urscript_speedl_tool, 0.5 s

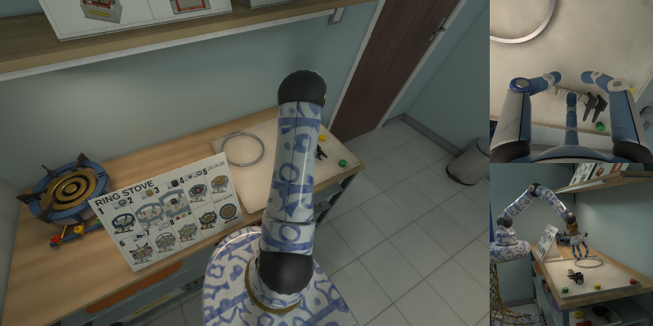R 206 675 673, -7 96 27, 95 -1 30, 37, tips 0 -27 146, 23 13 147, -23 13 146. Base. Camera 1600, 0 79 61, 100 0 0

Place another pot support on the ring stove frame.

speedl(in_tool([-0.084, 0.185, -0.003, 0.07, -0.12, -0.21]), a=5)
rq_move(189)
set_thumb([0.000, 0.000, 0.000])
set_index([0.000, 0.000, 0.000])
set_middle([0.000, 0.000, 0.000])
set_base([0.000, 0.000, 0.000])
